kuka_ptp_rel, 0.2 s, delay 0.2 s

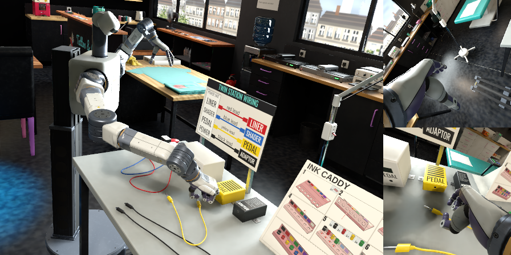R joints 69 66 -69 45 117 -64 -39, 591 -587 42, -5 24 -97, 98 21 0, 12, tips 17 28 106, 17 66 108, 7 44 74, -10 40 66, -22 39 60. L joints 96 98 -40 135 107 -101 41, 300 360 322, 0 0 -100, -100 0 0, 96, tips 15 12 123, 21 -106 124, 4 -106 125, -13 -107 122, -28 -104 102. Torso joints 682. Base. Camera 537 -1699 726, -1 94 -35, 99 5 11

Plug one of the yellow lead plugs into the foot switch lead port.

R: PTP_REL {A1 -1.97, A2 0.06, A3 0.15, A4 1.22, A5 0.52, A6 1.92, A7 0.00}
R: GRIP(11.7)
L: PTP_REL {A1 -0.08, A2 -0.03, A3 -0.10, A4 -0.07, A5 -0.12, A6 0.08, A7 -0.06}
